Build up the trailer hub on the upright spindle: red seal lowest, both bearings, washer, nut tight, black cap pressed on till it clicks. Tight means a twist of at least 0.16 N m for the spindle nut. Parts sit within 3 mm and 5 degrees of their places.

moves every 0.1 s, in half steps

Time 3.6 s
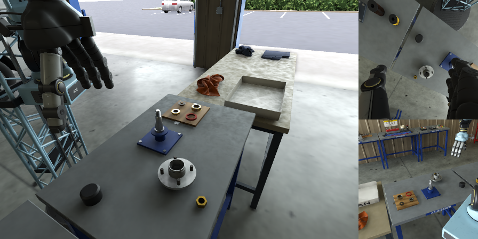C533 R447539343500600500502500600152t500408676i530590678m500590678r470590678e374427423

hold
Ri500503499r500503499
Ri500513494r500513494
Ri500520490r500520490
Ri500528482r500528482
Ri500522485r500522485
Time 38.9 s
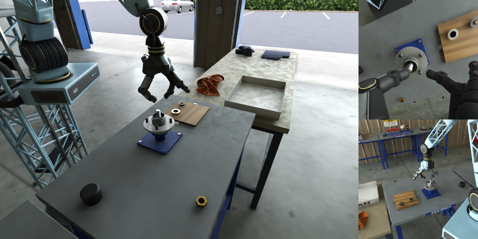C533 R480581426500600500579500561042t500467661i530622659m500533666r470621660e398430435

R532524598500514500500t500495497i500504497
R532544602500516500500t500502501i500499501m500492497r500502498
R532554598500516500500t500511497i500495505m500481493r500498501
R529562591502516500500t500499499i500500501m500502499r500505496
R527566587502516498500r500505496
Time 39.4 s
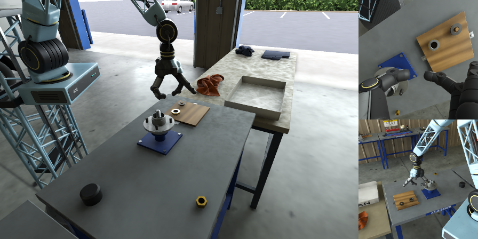C533 R488593450499600500587501549034t500468658i530623659m500526659r470619662e411435442

R526572583500516498500m500512503r500505496
R524576579500516498500r500504496
R521576567500512500500
R517568552500508498500i500502498m500501500
R511550533r500504496
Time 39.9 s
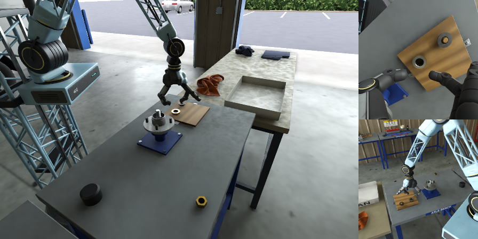C533 R493611467500600500592501540048t500463658i530623658m500535661r470621660e429445451

R504532521
R501516506
hold
Rr500504496
R500498500
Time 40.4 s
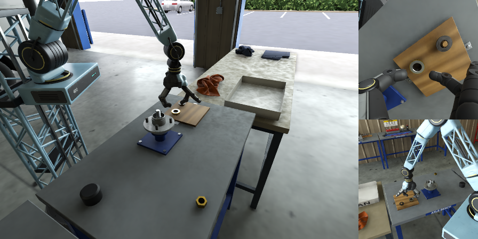C533 R494614469500600500592500540049t500463658i530623659m500535661r470622659e432447453

hold
hold
R500506498
R498516496
R498532496
R498542496
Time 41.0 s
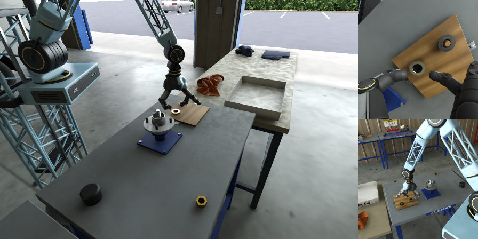C533 R493617468500600500592500540049t500463658i530623659m500535661r470622659e434449453

R500538498
R500526500t500501500i500502498m500498499r500503497
R498512500t500505500m500495499
R500506500
Rm500495500r500503497
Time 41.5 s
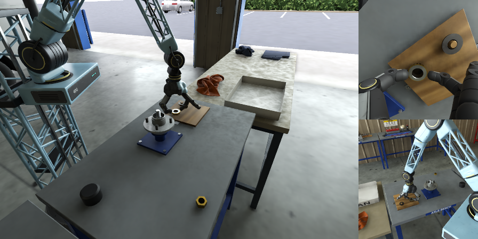C533 R493623468500600500592500540041t500466658i530622659m500531660r470621660e438453454

R500502500m500495500
Rt500502499m500498499
Rt500505499i500500499m500495498r500502499
Ri500498502r500499500
Ri500497502r500498502
Ri500498501r500495504
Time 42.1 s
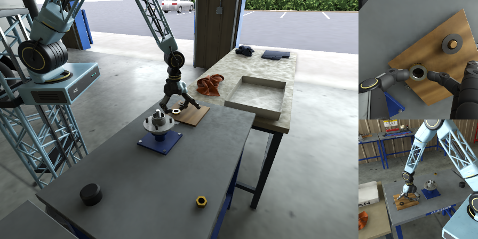C533 R493623468501600500592500540039t500468658i530618663m500530659r470620661e438452454

Ri500499501r500492506
R500500500r500495504
R500492500r500496503
R500480500r500497502
R497458492
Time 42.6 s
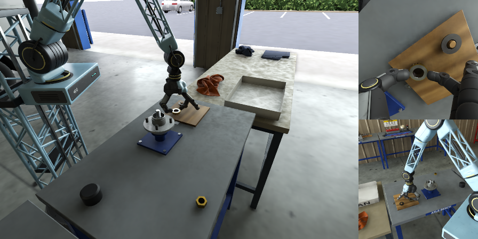C533 R493622468500600500592500540038t500468658i530617664m500530660r470613666e437452454

R492434477500498500500t500504498i500499501m500493498r500497502
R486416458500492500500t500505498i500497502r500496502
R482408442502486502500i500496503m500492497r500495503
R477408427502484502500t500506497i500496503m500491496r500494504
R472414419500484502500i500494504m500490496r500492504
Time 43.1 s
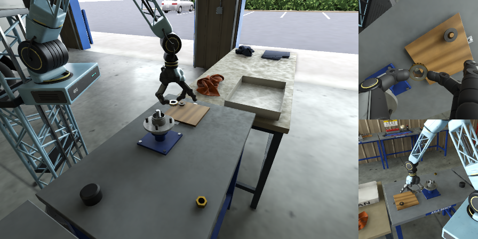C533 R490602457500600500588500547038t500468658i530613666m500530660r470607670e421440445

R471420415500482500500
R469426410500482500500t500507497m500489496r500494503
R470434402500482502500i500495503r500494503
R466444398500482502500i500495503
R468462398500484502500
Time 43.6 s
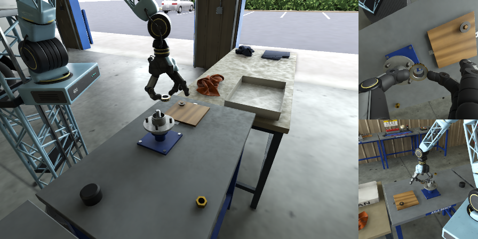C533 R482584434501600500580499560038t500469658i530606671m500530660r470597675e402431437

R468482402500488502500i500496502r500498501
R474500421
R483510448i500497502
R491510473i500497502
R497506490
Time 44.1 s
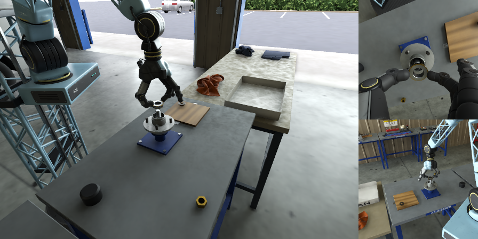C533 R477583417500600501576500565038t500469658i530601674m500530660r470595676e398431432

Ri500499500
hold
hold
Ri500498500
hold
R500500500500498500500i500496501r500499500
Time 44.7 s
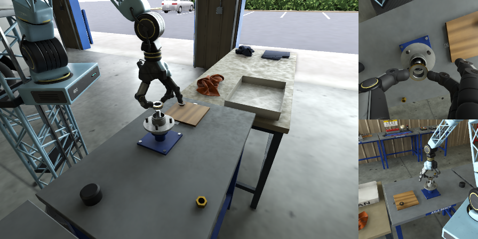C533 R477584417500600500576500564038t500469658i530597675m500530660r470595676e398431432

hold
hold
R500512500
R500524498
R500540498
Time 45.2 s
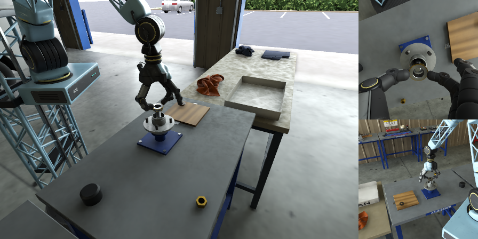C533 R477587417500600500576500565038t500469658i530595676m500530660r470594676e399432431

R500546498
R500540500
R500530500
R500520500
R500516500
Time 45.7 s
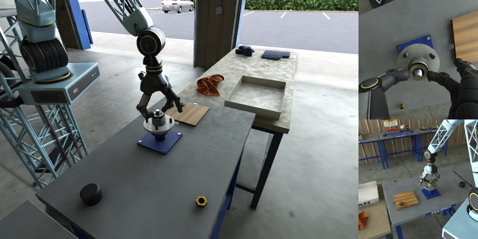C533 R477595416500600500576500565038t500468658i530595676m500530660r470594676e405435428

R502510500
hold
hold
Rt500506498i500499501m500492497
R500498500t500502499i500500501m500497499
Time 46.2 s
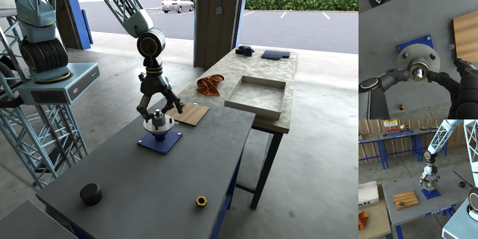C533 R477596416500600500576500565038t500468658i530595676m500530660r470594676e406436427

Rt500499500i500500499m500501500
R502494500i500500499
R502484500t500498500m500502500
R500472502t500498500i500504498m500502500r500504498
R501454510i500516492r500517491e467482511
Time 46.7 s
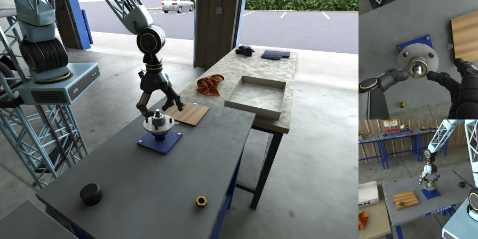C533 R477592417500600500576500565042t500466658i530596675m500531660r470596675e404434428

R506444523i500517491r500520489
R517454548500496500500i500521488r500517490
R525478575500494500500r500514490
R532506596500490500500i500511491r500511491
R536526604500488500500i500506495r500509493
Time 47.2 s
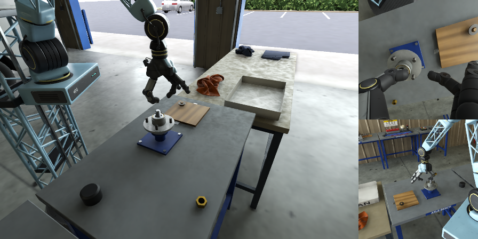C533 R482586433500600500573500569043t500466658i530620661m500532660r470620660e402432434

R535542608500486500500
R535548608500486500500i500503497r500503498
R535552606500486500500i500503497
R536552602502486498500i500503497
R536554602502486498500
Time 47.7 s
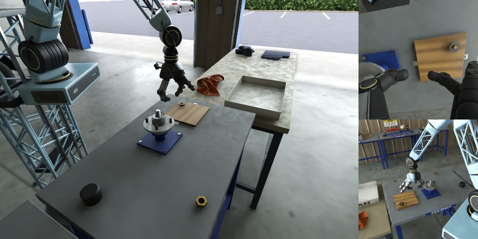C533 R491599459500600500564500577043t500466658i530621660m500532660r470625657e418439441

R534554602502486498500
R534554604500486500500i500505496
R534552602500488500500
R532546596500490498500i500503497
R527536585i500500499
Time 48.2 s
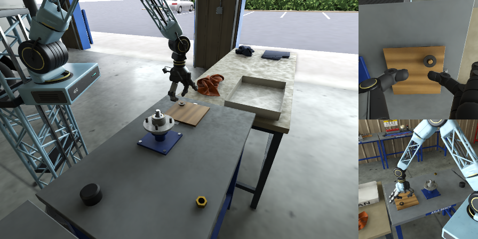C533 R499610482499600500556501583043t500466658i530625657m500532660r470625657e434449453

R520524562500496498500
R514514540
R506506517i500501500
hold
hold
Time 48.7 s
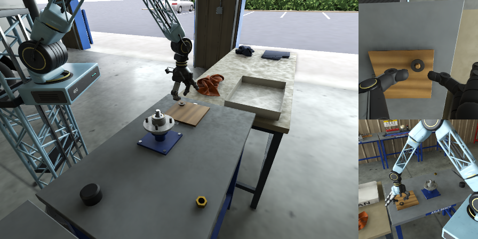C533 R502614491500600500555500584043t500466658i530626656m500532660r470625657e439453459

R500500500
hold
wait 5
R498508500
R498518500
R498534500
